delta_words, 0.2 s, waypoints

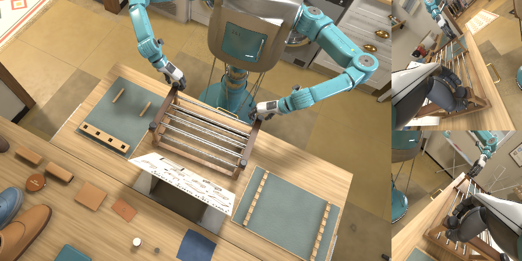R -38 1068 735, 0 100 1, 88 0 -47, 39, tips 15 20 124, 24 74 125, 6 74 125. L 333 1066 576, 0 100 0, 100 0 -10, 40, tips 16 -19 124, 24 -74 126, 6 -74 125. Base. Camera 1271, 5 90 43, 100 -5 0

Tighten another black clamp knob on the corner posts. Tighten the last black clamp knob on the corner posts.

R right 2 down 1 ccw 28 close 1t500500500i500500500m500500500 L right 0 ccw 10 close 1t500500500i500500500m500500500 B500500500
